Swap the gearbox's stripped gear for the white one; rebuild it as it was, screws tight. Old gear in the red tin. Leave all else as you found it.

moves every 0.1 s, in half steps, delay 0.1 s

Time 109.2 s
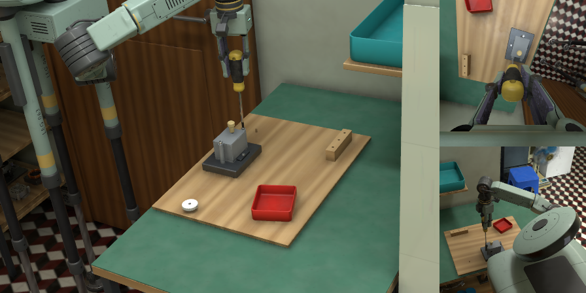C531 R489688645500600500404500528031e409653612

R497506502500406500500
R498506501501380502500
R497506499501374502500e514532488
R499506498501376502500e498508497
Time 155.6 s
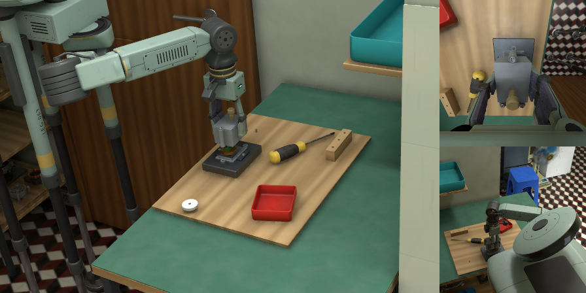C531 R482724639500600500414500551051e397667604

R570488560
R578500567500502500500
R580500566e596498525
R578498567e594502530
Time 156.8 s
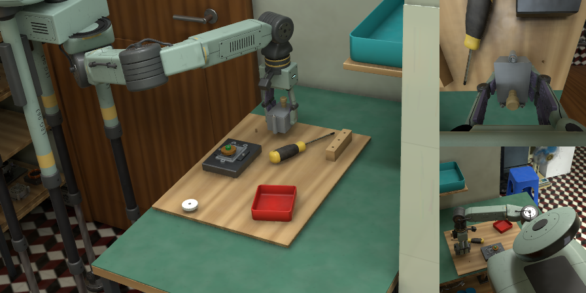C531 R514737666500600500415500553051e439669616

R497528499
R500516500
R500506500500500500521
hold
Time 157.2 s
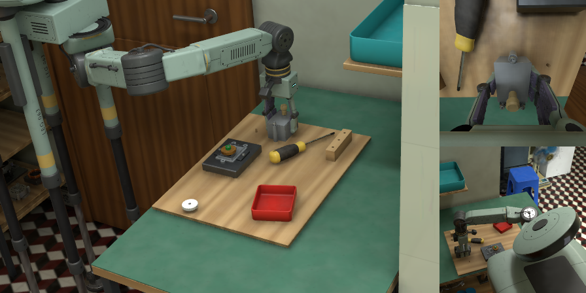C531 R514742666500600500415500553051e439671615

hold
hold
hold
hold
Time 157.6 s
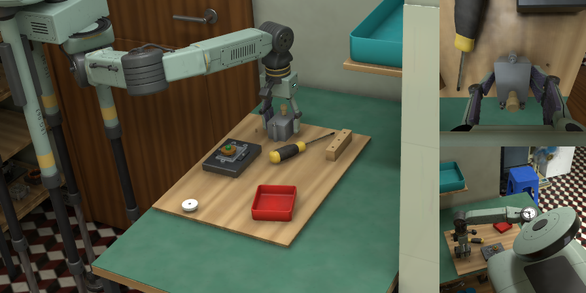C531 R514742666500600500415500553072e439671615

hold
hold
R500482500
R500462500
R499440498
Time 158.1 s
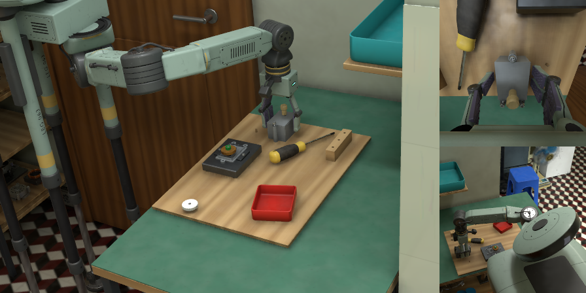C531 R514740666500600500415500553072e439671615

R494430494e488474502
R485430485
R470444475
R454462462
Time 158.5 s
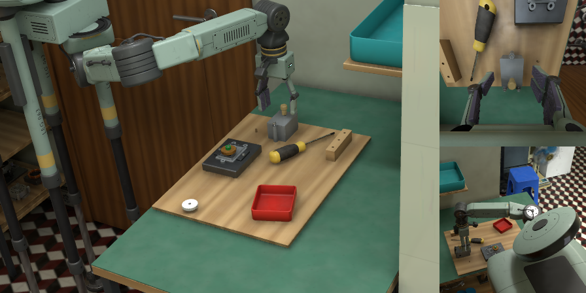C531 R512726664500600500415500553072e436665616

R440478449498500501460
R432492439500500500460
R426498433501500502460
R425502434501500502463e411512472
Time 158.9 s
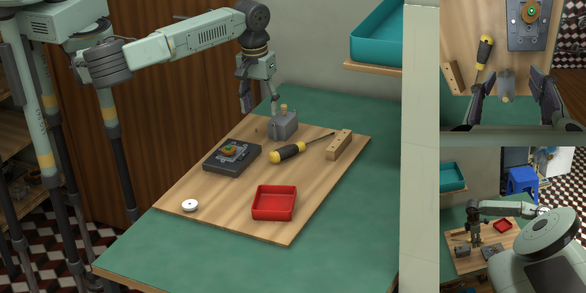C531 R499722653501600500415501553061e422662610

R425500434e409514475
R432500439e415512483
R439500447e425510489
R455502461
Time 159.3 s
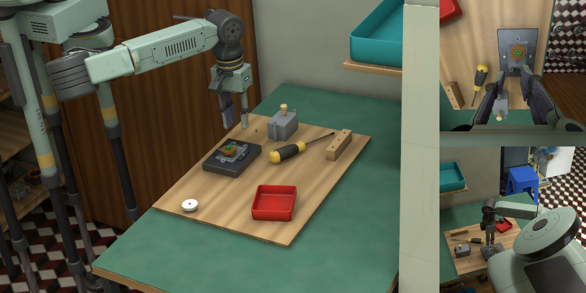C531 R484722640501600500415501553028e402665605

R468500472
R483502486
hold
hold
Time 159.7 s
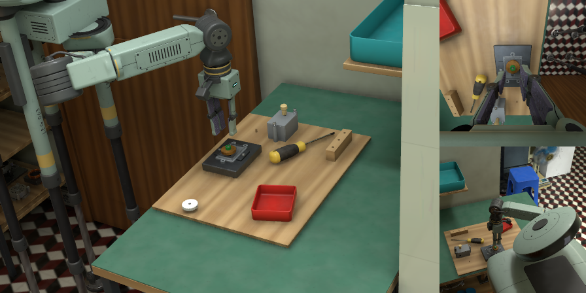C531 R478722635500600500415500553028e393666604

R502500499
hold
hold
hold
R500516500500498500500
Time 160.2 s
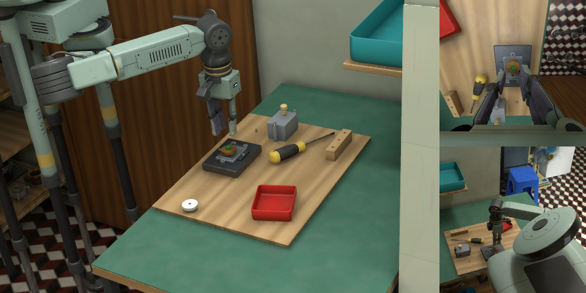C531 R478722635500600500415500553028e394666604

R500532500
R502542499500498500500
R502542499
R500536500
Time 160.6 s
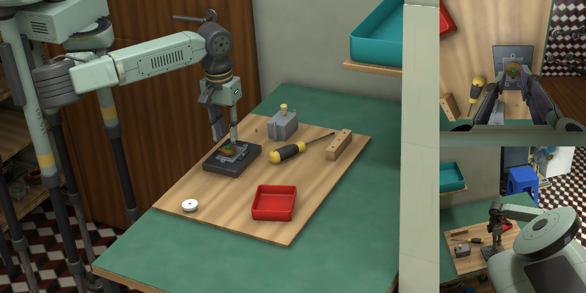C531 R479728635500600500415500552028e394668603

R500528500
R500514500
hold
hold
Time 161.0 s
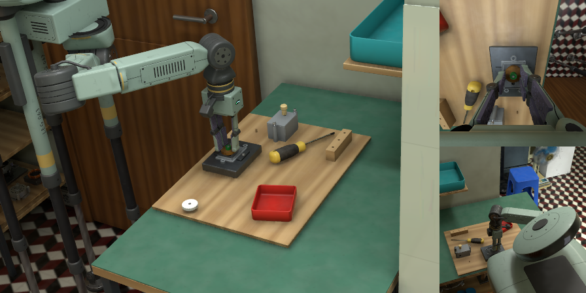C531 R479734635500600500415500552028e394671603

R500498500500500500481
hold
R500500500
hold
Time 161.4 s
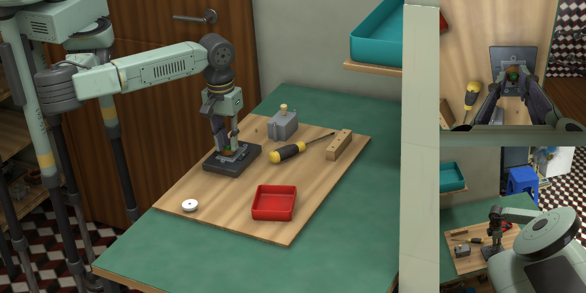C531 R479733635500600500415500552019e394671603

hold
hold
R500498500
R500490500500500500497
R500480500500500500497
